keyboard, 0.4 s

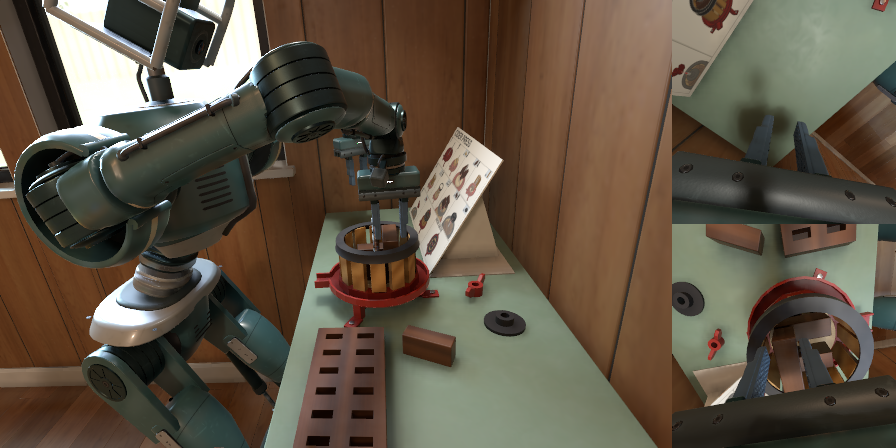R 75 313 706, 0 100 0, -100 0 4, 37. L 32 312 1080, 0 100 -1, -90 0 -43, 26. Base. Camera 480, -4 38 93, 100 10 0

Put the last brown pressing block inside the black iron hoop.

R> d13 f12 s82 q31 z8
